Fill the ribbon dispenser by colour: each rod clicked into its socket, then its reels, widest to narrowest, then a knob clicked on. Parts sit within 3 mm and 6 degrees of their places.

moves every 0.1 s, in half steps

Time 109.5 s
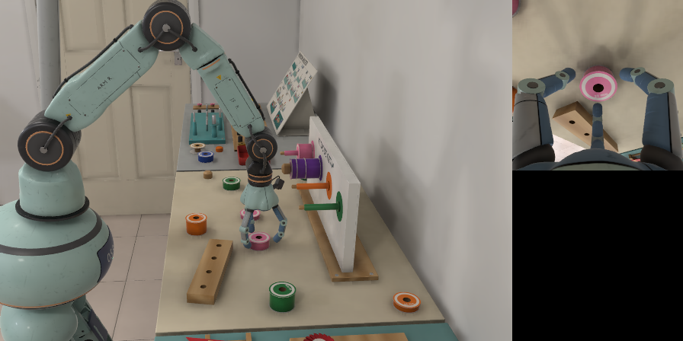C523 R506678566500600500541500409074t500455647i539522647m461522647e455546560

hold
R500504500
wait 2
Rt500505500i496497500m504498500
hold
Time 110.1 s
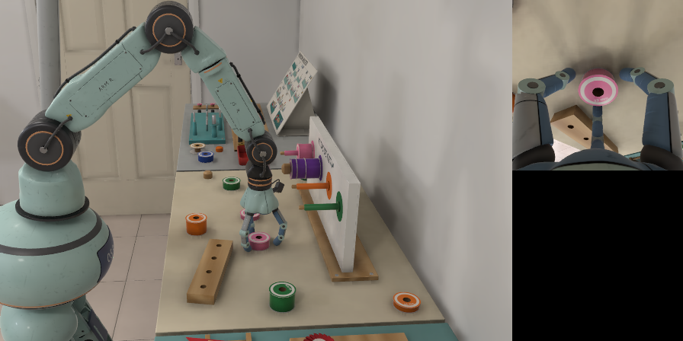C523 R506680566500600500541500409072t500456647i538522647m461522647e456547560

Rt500505500i495497500m504498500
Rt500505500i495498500m504497500
Rt500506500i495498500m505497500
Rt500506500i495497500m505497500
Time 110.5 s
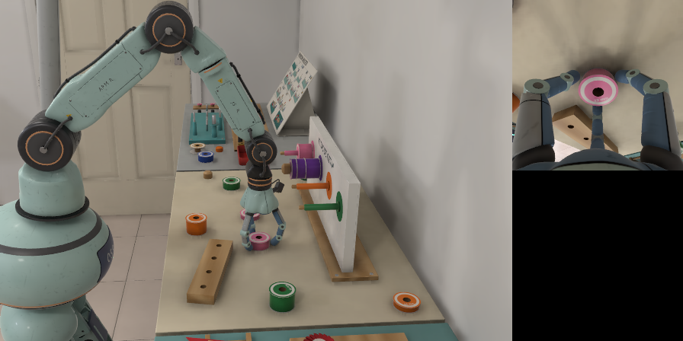C523 R506680566500600500541500409059t500463647i532519647m467519647e456547560

Rt500506500i495497500m505498500
Rt500506500i495497500m505498500
Rt500503499i496498499m504498499
Rt500507497i490494496m509494496
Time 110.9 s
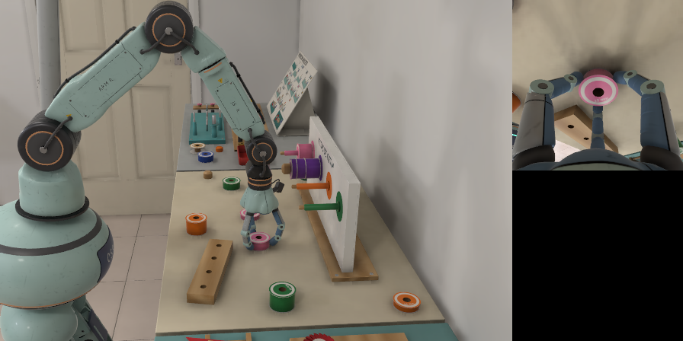C523 R506680566500600500541500409053t500467647i530518647m470518647e456547560

Rt500512496i484491494m515490494
Rt500513496i484490494m516491494
hold
hold
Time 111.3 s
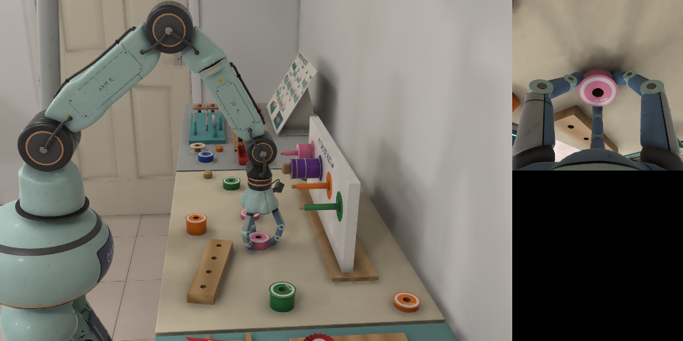C523 R506680566500600500541500409051t500468647i529517647m470517646e456547560

R499488503
R502476511501502494500
R503474538507506481500
R505474571513510465500
